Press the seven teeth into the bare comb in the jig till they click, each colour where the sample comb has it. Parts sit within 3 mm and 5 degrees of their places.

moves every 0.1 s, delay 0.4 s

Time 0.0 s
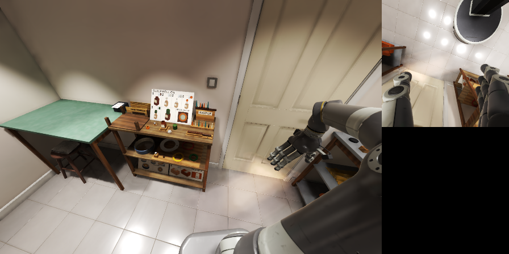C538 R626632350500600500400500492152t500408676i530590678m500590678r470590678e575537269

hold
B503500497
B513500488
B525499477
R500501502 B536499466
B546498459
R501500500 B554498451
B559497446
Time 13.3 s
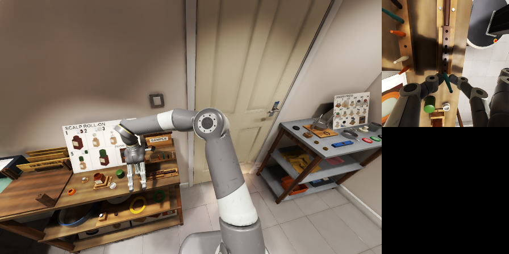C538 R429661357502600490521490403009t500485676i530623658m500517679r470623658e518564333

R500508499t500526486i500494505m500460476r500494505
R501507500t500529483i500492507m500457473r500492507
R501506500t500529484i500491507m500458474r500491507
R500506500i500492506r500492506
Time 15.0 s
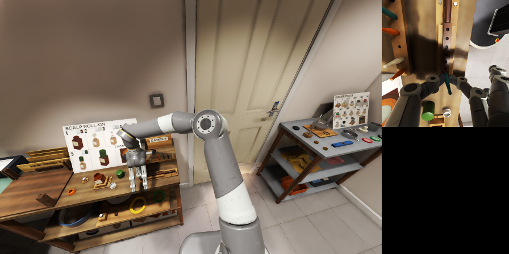C538 R429668357502600491521490403003t500488674i530605672m500515677r470605672e516567336

Ri500496502r500496502
hold
Rt500506496i500493503m500481491r500493503
Rt500487500i500497500m500508500r500497501
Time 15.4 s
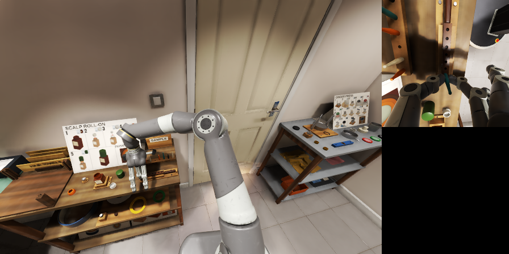C538 R429667357502600490521490403003t500488674i530600674m500514677r470600674e517566335

Rt500486499i500483507r500483507
Rt500486498i500481506m500510500r500481507
Rt500493500i500481506m500506501r500481506
Rt500501502i500482504m500499501r500484504
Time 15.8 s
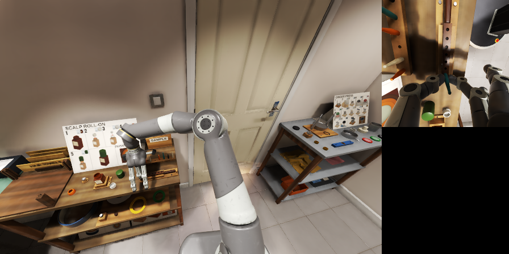C538 R429667357502600490521490403005t500486674i530595677m500514677r470595677e517566336

Rt500505502i500485503m500496501r500488502
Rt500506502i500487502r500489501
Ri500490501r500491501
Rt500502501i500493500r500492500
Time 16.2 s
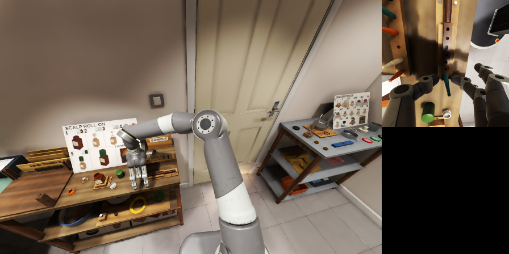C538 R429668357502600490521490403027t500473673i530575683m500523677r470576683e517567336

Ri500494499r500493500
Ri500495499r500494499
Ri500495499r500494499
R501498500i500499500r500499500
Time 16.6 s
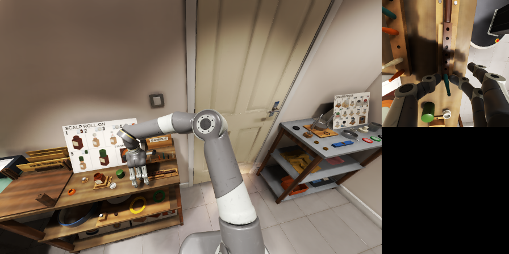C538 R429668357502600490521490403017t500479675i530559685m500519678r470562685e517567336

R501487500i500499500r500499500
R500473500i500499500r500499500
R500461501i500499500r500499500
R501458506r500499500
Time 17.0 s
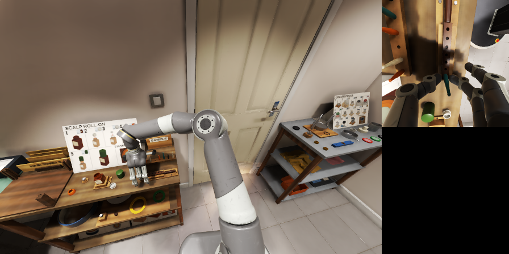C538 R429668357502600490521490403017t500479676i530554684m500519678r470555684e517567335

R503469524r500499500
R504486543e495513509
R505502552e492522516
R505513551e489525517
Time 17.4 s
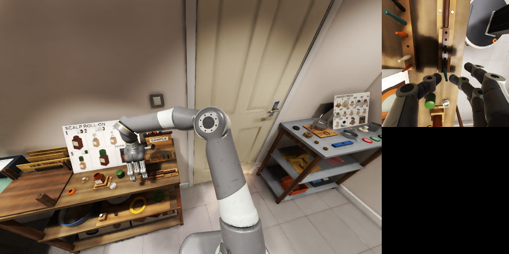C538 R429653358502600491521490403017t500479676i530553684m500519678r470555684e518561331

R504525540501500500500e491525516
R502536527e495523515
R502539514e498519512
R501534504e500514509
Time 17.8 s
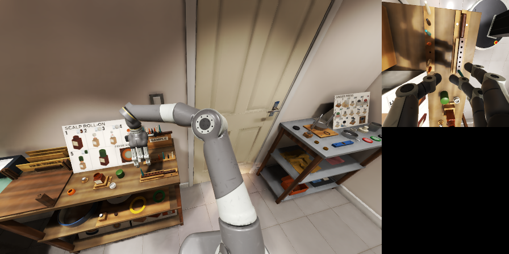C538 R431651378502599490521490403017t500479676i530553684m500519678r470554684e515568336

R500525499
R500516500
R501508500
hold
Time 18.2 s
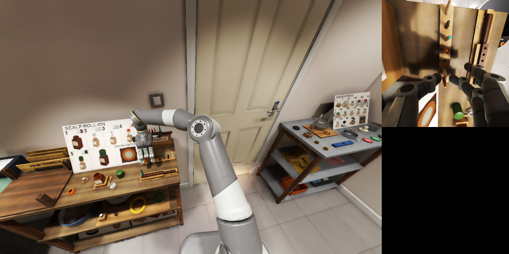C538 R432666386502599490521490403017t500479676i530553684m500519678r470554684e513577342

R500500500
hold
R500500500t500502500m500499500
hold
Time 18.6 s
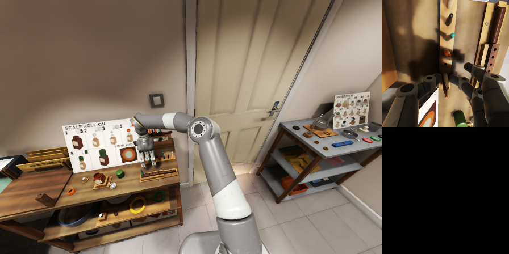C538 R432670386502600491521490403017t500479676i530553684m500519678r470554684e513578343

hold
Rt500502500m500499500
Rm500499500
hold
Rt500502500m500499500
Rm500499500
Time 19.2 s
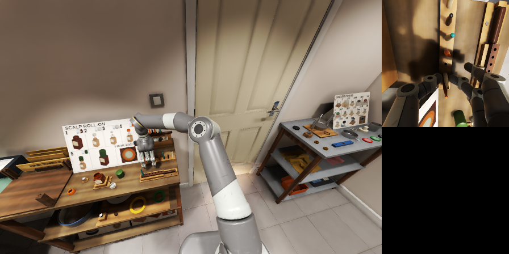C538 R432670386502600491521491403013t500481676i530553684m500518678r470554684e513578343

Rm500499500
Rt500502500m500499500
Rm500499500
hold
Rt500502500
R500499500t500501500
R500493500
R500484500t500501500m500499500
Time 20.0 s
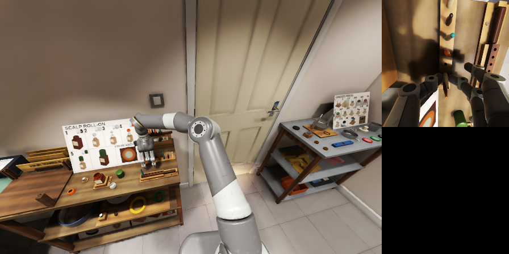C538 R432670386502600491521491403010t500484676i530553684m500517678r470554684e513578343

R500473499
R501465496
R501464485m500499500
R501468474
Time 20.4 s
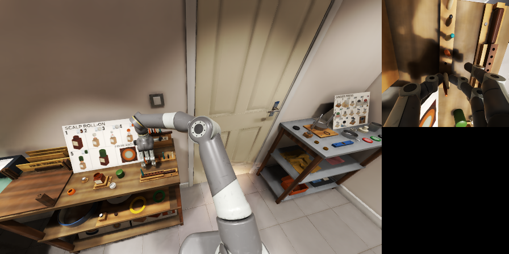C538 R432668386502600491521491403009t500484676i530553684m500517678r470554684e513578342

R502477464e512477486
R502487457e514479487
R503498456
R503508458
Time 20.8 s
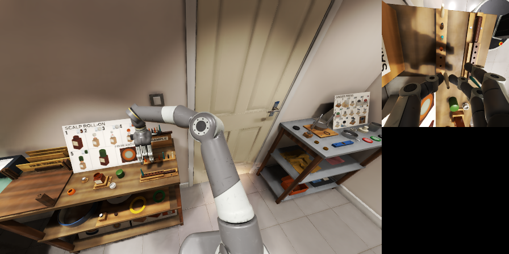C538 R432654381502600491521491403009t500484676i530553684m500517678r470554684e514571338

R502519474
R501527490
R500526499498500500500
R500518500
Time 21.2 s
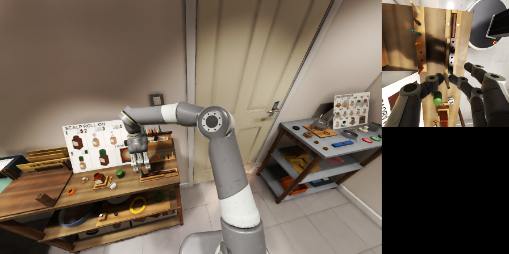C538 R433650363502600492521491403009t500485676i530553684m500517678r470554684e520561332

R500508500
hold
hold
hold
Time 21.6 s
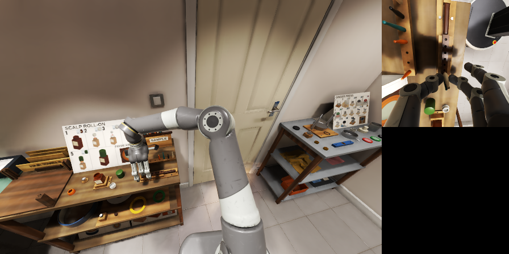C538 R434660358502599490521490403009t500485676i530553684m500517678r470554684e521562332

R500502500t500511495i500568475m500483493r500568475
R499506500t500522489i500563480m500467483r500562480
R499508500t500530483i500545485m500457473r500544485
R500507501t500527486i500502499m500461477r500501499
R501506500t500521490i500492505m500468483r500493505
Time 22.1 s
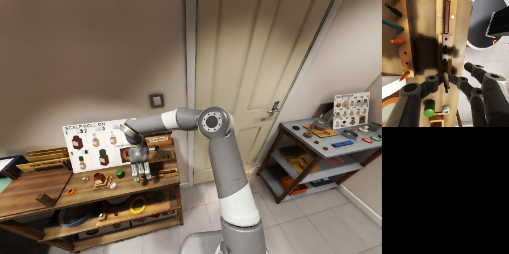C538 R434662358502599490521490403007t500485676i530564684m500516678r470565684e521563333

R501506500t500515494i500492505m500475489r500492505
R500504500t500511495i500492504m500480491r500492504
Rt500512495i500493504r500499501
Rm500480491r500499500
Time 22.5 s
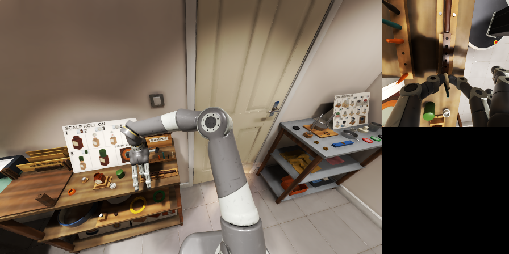C538 R433665358502599490521490403004t500488675i530605671m500515677r470606671e520564334

Ri500495502r500499500
R500501500i500498501r500504497
R500505500
R500509500i500499500
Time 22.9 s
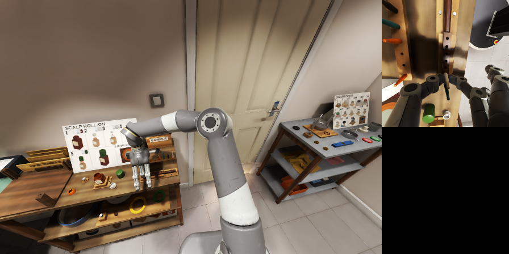C538 R433666358502599490521490403005t500487675i530598675m500515677r470602674e520564335

R501510500t500514494i500499500m500478490
R501511500t500516492m500473487
R501507500t500519491m500469485
R501503500t500521489m500465481
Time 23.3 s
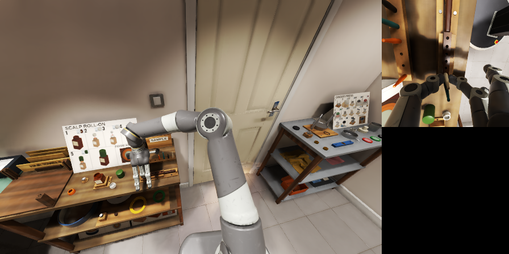C538 R433667358502600490521490403005t500487675i530596676m500515677r470601675e520565335

Rt500524487m500461478
R501503500t500527485m500458474
Rm500458475
hold
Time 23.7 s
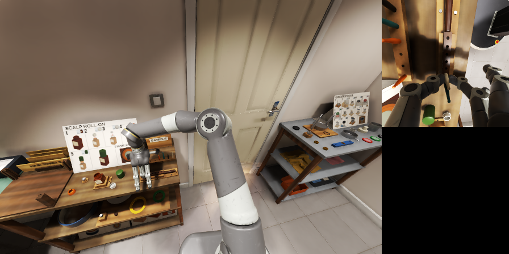C538 R433667358502599490521490403004t500488674i530595676m500515677r470602674e520565335

Rt500505496i500495501m500481491r500507496
Rt500487500i500494502m500508500
Rt500486499i500481506m500508499r500503498
Rt500485499i500481506r500484508
Rt500494500i500481505m500505500
R500499499t500502502i500481504m500499502r500489506
Rt500505502i500484502m500497502
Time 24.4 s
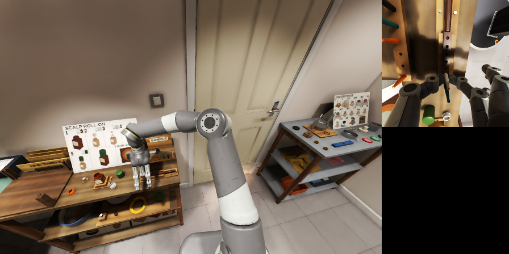C538 R433668358502599490521490403009t500484674i530590678m500516676r470605672e520565335

Rt500505502i500487501m500496502
Ri500491500r500503499
Ri500493499
Ri500493499r500500499
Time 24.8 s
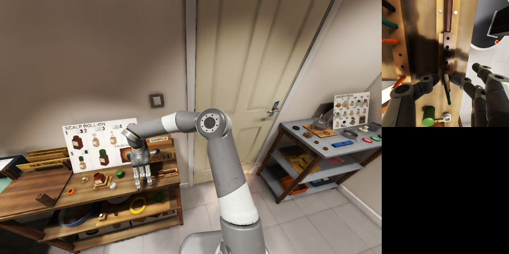C538 R433668358502599490521490403024t500475674i530567684m500522677r470585682e520565335

Ri500494499r500498501
Ri500494499r500495502
R500498500i500499500r500497501
R500488500i500499500r500501500e502497498
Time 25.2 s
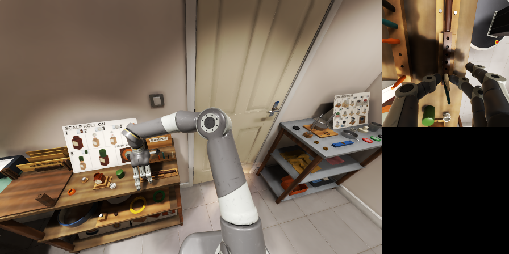C538 R433668358502599490521490403017t500479675i530556684m500519678r470588681e520565335

R500475500i500499500r500501499e503492494
R500463501i500499500r500499500e503487489
R499458505r500499500e500487488
R493469521r500497501e491500498
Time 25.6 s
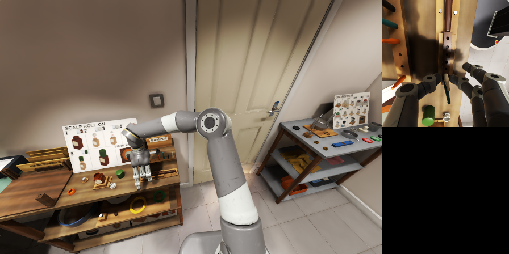C538 R433667358502599490521490403016t500479676i530549683m500519678r470584683e521564335

R487484538r500497501e480515509
R484502547500500499500e474526515
R485514546r500497501e473531516
R488527537
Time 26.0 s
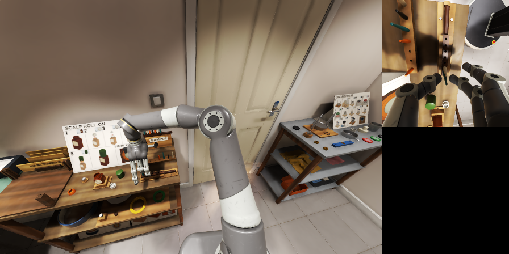C538 R433651360501600490521490403016t500479676i530549683m500519678r470584682e520561331

R492537526r500498501
R496538513
R499533504r500499500
R500524500r500501500
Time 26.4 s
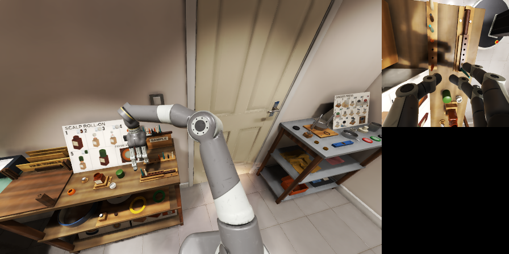C538 R427651377502599490521490403016t500479676i530549683m500519678r470582683e511570336

R500516500
Rr500500499
R501502500r500501499
R500500500
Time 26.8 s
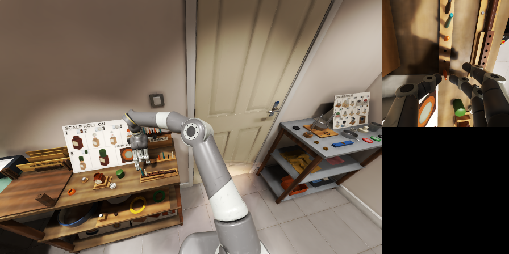C538 R425666384502599490521490403016t500479676i530549683m500519678r470580684e506580341

Rr500498501
Rt500502500m500499500
hold
Rr500499500
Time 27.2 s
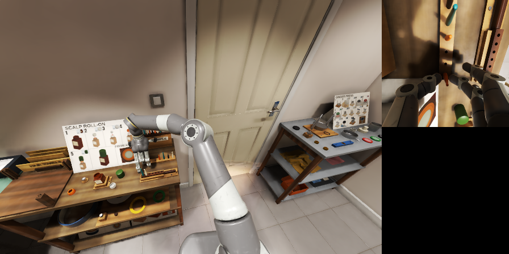C538 R425670384502600490521490403016t500479676i530549683m500519678r470580683e507581342

Rm500499500r500501500
Rt500502500m500499500
Rr500500499
Rm500499500r500501499
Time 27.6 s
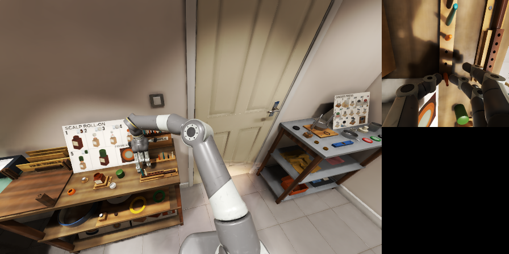C538 R425670384502600491521490403014t500481676i530549683m500518678r470578684e507581342

Rt500502500m500499500
Rr500497501
Rm500499500r500496501
Rt500502500
hold
Rm500499500r500498500
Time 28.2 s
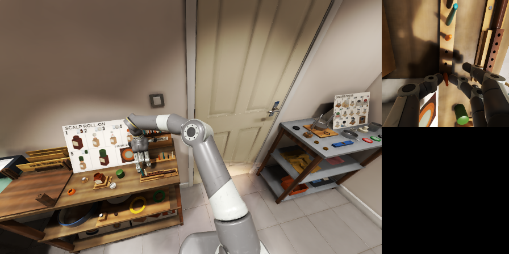C538 R425671384502600491521490403010t500483675i530549683m500517678r470579683e507581342

R500499500
R500493500
R501485499m500499500r500498500
R502474497r500497501
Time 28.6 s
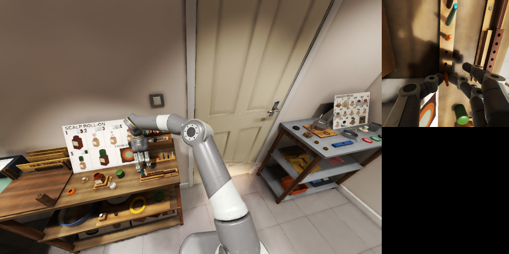C538 R425671384502600491521490403009t500484676i530549683m500517678r470575684e507581342

R504467493e508484492
R508465484m500499500r500498501e515478491
R513469475e520472487
R517477468e524471485
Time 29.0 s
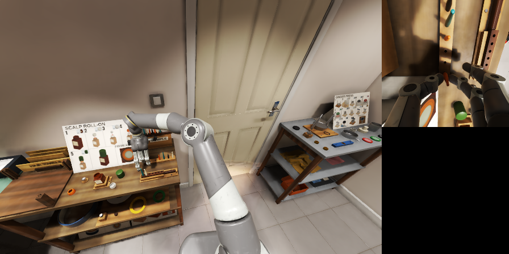C538 R425666384502600491521490403009t500484676i530549683m500517679r470573685e507579341

R519486464
R520496462
R519506464
R512518478
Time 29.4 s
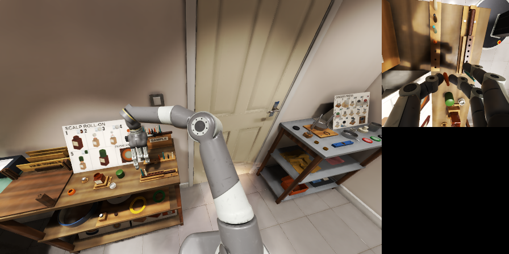C538 R430651373502600491521491403009t500484676i530549683m500517679r470570686e516566335

R505527492
R500526499
R500517500
R500508500
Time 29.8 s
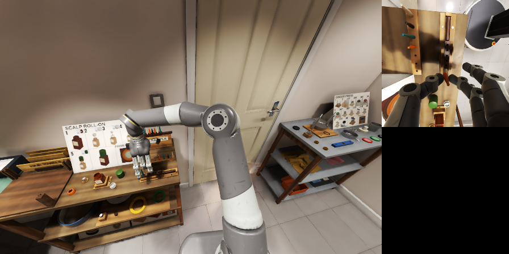C538 R437652360502600492521491403009t500484676i530549683m500517679r470570686e524558330

hold
hold
hold
R501502499t500503499i500542494m500492497r500534486
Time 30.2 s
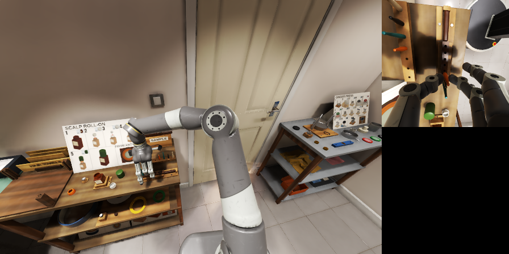C538 R438662359502600491521490403009t500484676i530549683m500517679r470570686e524561332

R501506499t500511496i500570479m500480492r500548477
R501507500t500514494i500555485m500477490r500535484
R500507500i500521491m500480491r500508495
R500507500t500514494i500497502m500480491r500496502
R500507500i500494504r500493504
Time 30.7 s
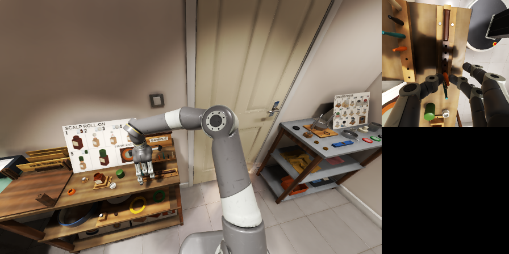C538 R438662359502600491521490403008t500485676i530567683m500515678r470585681e524561333

Ri500493504r500492504
Ri500496502r500492504
hold
Ri500498501r500495502
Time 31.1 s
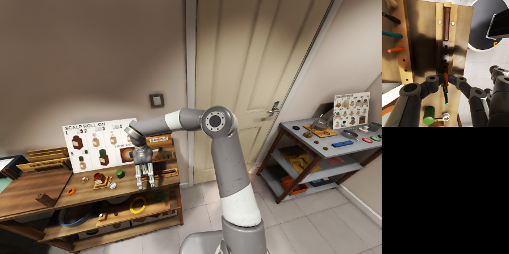C538 R438665359502600491521490403005t500486675i530605671m500514678r470606671e524562333

R500501500
R500505500
R500509499
R501510499t500515494i500498500m500477490
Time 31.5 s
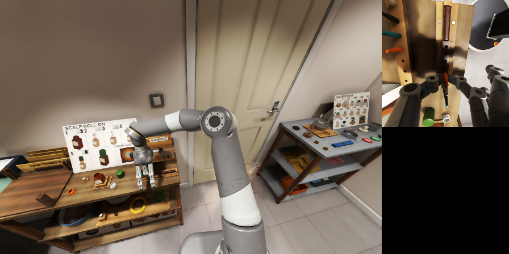C538 R438666359502600491521490403005t500486675i530600674m500514678r470597675e523563334

R501511500t500517492m500473487
R501507500t500520490i500498500m500468483
R501503500t500522489i500498501m500464480
Rt500525487m500460477
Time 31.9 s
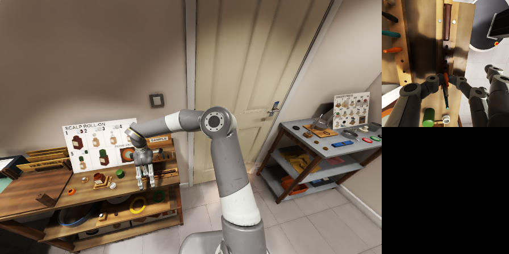C538 R437667359502600491521491403004t500486675i530598675m500514677r470595676e523563334

R501503500t500527485m500457473
hold
hold
Rt500490500i500498500m500506500r500495501
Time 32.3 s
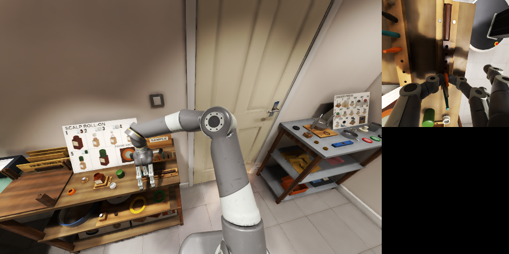C538 R438667359502600491521490403004t500487675i530595676m500514677r470595676e523563334

Rt500484500i500486505m500509500r500484506
Rt500486499i500481507m500508499r500481506
Rt500487499i500481506m500509500r500481506
Rt500500501i500481505m500501501r500481504
Rt500505502i500484503m500498502r500481503
Rt500507502i500487502m500496501r500485502
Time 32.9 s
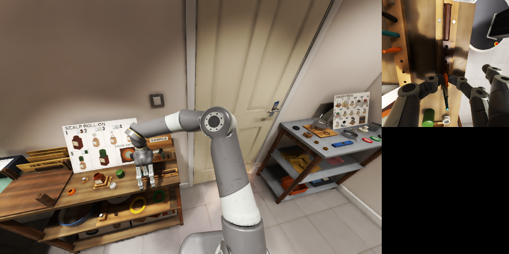C538 R438668359502600490521490403016t500479674i530588679m500518677r470587679e523564334

Ri500490500r500488501
Ri500493500m500498500r500491500
Ri500494499r500493499
Ri500494499r500495499
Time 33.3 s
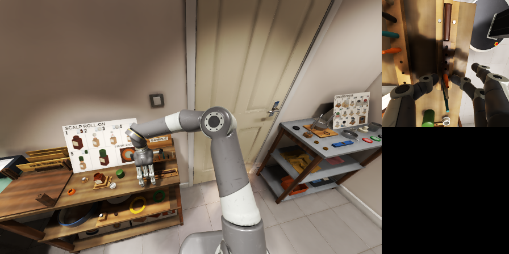C538 R438668359502600491521490403025t500474675i530568684m500522678r470566684e523563334

Ri500494499r500495498
R500498500i500499500r500499500
R500487500i500499500r500499500e503498498
R500474500i500499500r500499500
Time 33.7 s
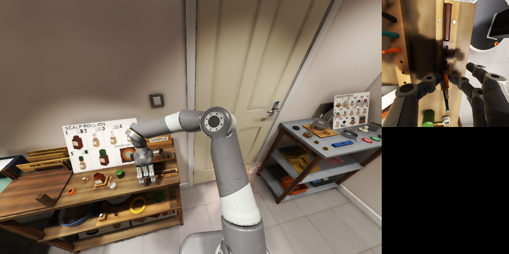C538 R438668359502600491521490403017t500479675i530557685m500519678r470553684e523563334

R502462501i500499500r500499500
R504458505i500499500
R515469521i500499500
R526484536
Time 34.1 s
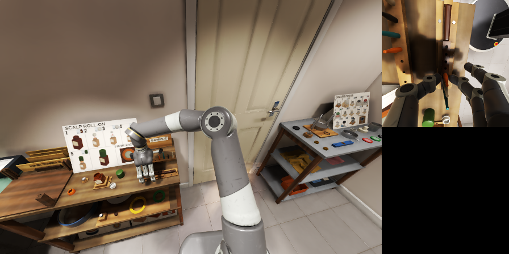C538 R438664359502600491521490403016t500479675i530553684m500519678r470550683e525562333

R531495544
R531501544
R531507543
R530513542e512514514
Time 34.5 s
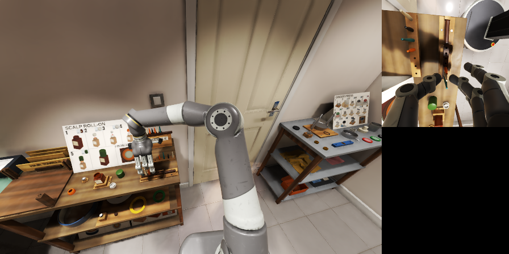C538 R441650363502600491521491403016t500479675i530552684m500519678r470549683e527557329

R522524531e510517516
R514535519501500500500
R506537509
R501533502
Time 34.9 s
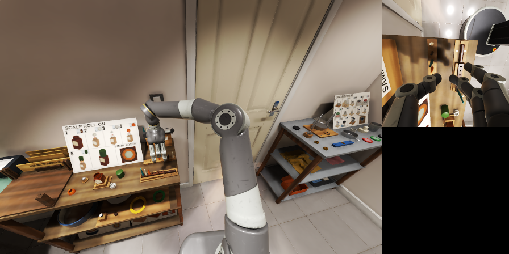C538 R455649382502600490521490403016t500479675i530552684m500519678r470549683e532560333

R500524499
R500515499
R500507500
hold
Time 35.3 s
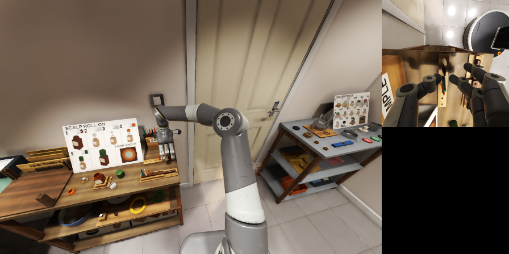C538 R462665392502600490521490403016t500479675i530552684m500519678r470549683e535570340

hold
hold
hold
Rt500502500m500499500
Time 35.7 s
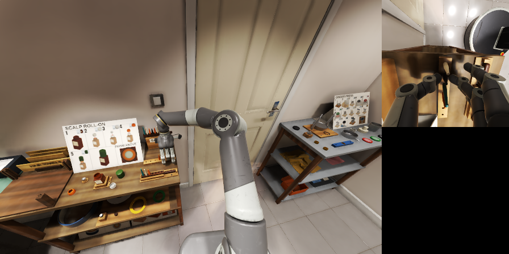C538 R461671392502600491521491403016t500479675i530552684m500519678r470549683e535571341

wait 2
Rm500499500
Rt500502500m500499500
hold
Rm500499500
Rt500502500m500499500
Rm500499500
Rm500499500
Rt500502500m500499500
hold
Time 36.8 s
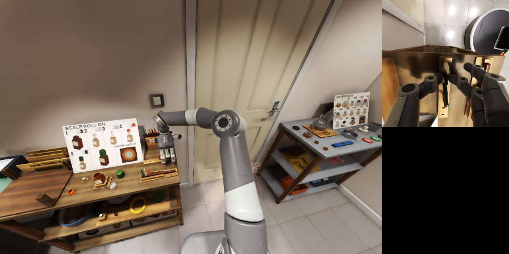C538 R461671392502600491521491403012t500482675i530552684m500517678r470549683e535571341

R500499500
R500493500
R500484500m500499500
R500473499
